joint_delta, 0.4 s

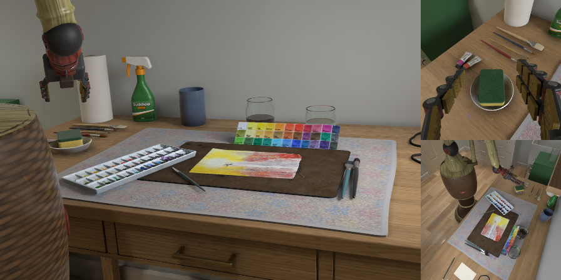R joints -55 11 53 99 139 41 14, 287 576 170, 4 81 -58, 100 -6 -1, 80. Torso joints 256. Camera 150 -741 389, 37 89 -28, 91 -40 -5

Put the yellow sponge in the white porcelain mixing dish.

done
